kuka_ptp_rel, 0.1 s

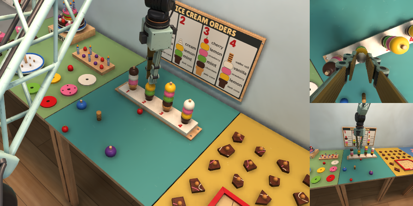R joints -20 54 92 0 34 50, 828 295 153, 0 0 -100, -50 -87 0, 26. Torso joints 224. Camera 62 -288 883, 60 43 -67, 64 -76 9

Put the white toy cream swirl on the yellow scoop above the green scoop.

PTP_REL {A1 0.00, A2 0.19, A3 -0.02, A4 0.00, A5 -0.18, A6 0.00}
GRIP(16.0)
